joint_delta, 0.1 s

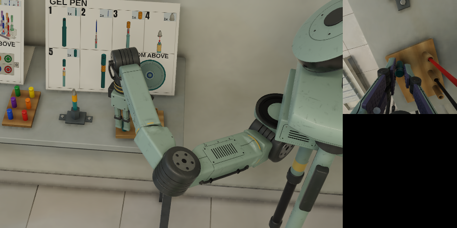R joints -58 104 77 112 71 96 128, 660 -6 51, -1 0 -100, -8 -100 0, 15. Torso joints 582. Camera 313 1101 1341, 12 -67 -73, -96 -26 7

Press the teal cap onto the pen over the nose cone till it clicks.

R500500500500500500500485
